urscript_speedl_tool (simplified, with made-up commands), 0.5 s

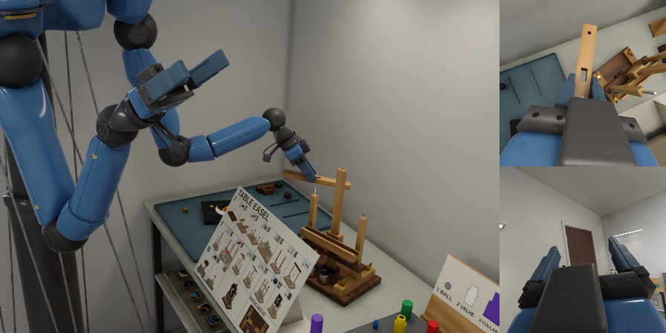R -69 178 791, 70 -59 -41, -51 0 -86, 94. L 221 688 1537, 58 81 -3, -6 1 -100, 29. Base. Camera 943, 1 40 92, 100 -3 0

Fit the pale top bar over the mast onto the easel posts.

right: speedl(in_tool([0.000, 0.000, 0.000, 0.00, 0.00, 0.00]), a=5)
right: rq_move(0)
left: speedl(in_tool([0.172, 0.190, -0.109, -0.57, 0.09, 0.67]), a=5)
left: rq_move(255)
set_base([0.000, 0.000, 0.000])
